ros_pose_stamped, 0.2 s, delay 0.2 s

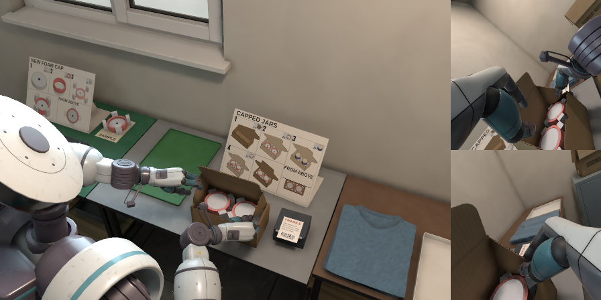R 654 -87 147, 85 18 -49, 26 -96 10, 0, tips 22 47 154, 25 66 156, 8 55 81. L 568 115 245, 57 -29 -77, -43 69 -58, 19, tips 22 -30 153, 23 -85 155, 9 -54 92. Base. Camera -129 -640 1376, 56 48 -68, 63 -77 -2
right_pose: {position: {x: 0.6544, y: -0.0872, z: 0.1471}, orientation: {x: -0.853, y: -0.136, z: -0.503, w: 0.024}}
right_gripper: {position: 0.0000}
right_thumb: {thumb_x: 0.0221, thumb_y: 0.0469, thumb_z: 0.1537}
right_index: {index_x: 0.0247, index_y: 0.0665, index_z: 0.1556}
right_middle: {middle_x: 0.0085, middle_y: 0.0548, middle_z: 0.0810}
left_pose: {position: {x: 0.5676, y: 0.1154, z: 0.2449}, orientation: {x: -0.306, y: 0.889, z: -0.246, w: 0.237}}
left_gripper: {position: 0.0189}
left_thumb: {thumb_x: 0.0217, thumb_y: -0.0304, thumb_z: 0.1528}
left_index: {index_x: 0.0227, index_y: -0.0854, index_z: 0.1548}
left_middle: {middle_x: 0.0089, middle_y: -0.0541, middle_z: 0.0924}
base: {forward: 0.0000, left: 0.0000, turn_left: 0.000}

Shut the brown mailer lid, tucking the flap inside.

right_pose: {position: {x: 0.6550, y: -0.0869, z: 0.1460}, orientation: {x: -0.854, y: -0.137, z: -0.502, w: 0.024}}
right_thumb: {thumb_x: 0.0223, thumb_y: 0.0540, thumb_z: 0.1517}
right_index: {index_x: 0.0262, index_y: 0.0583, index_z: 0.1532}
right_middle: {middle_x: 0.0085, middle_y: 0.0549, middle_z: 0.0811}
left_pose: {position: {x: 0.5892, y: 0.1032, z: 0.3185}, orientation: {x: -0.447, y: 0.833, z: -0.309, w: 0.107}}
left_gripper: {position: 0.0194}
left_thumb: {thumb_x: 0.0216, thumb_y: -0.0305, thumb_z: 0.1529}
left_index: {index_x: 0.0224, index_y: -0.0848, index_z: 0.1543}
left_middle: {middle_x: 0.0089, middle_y: -0.0540, middle_z: 0.0925}
base: {forward: 0.0001, left: 0.0001, turn_left: 0.000}
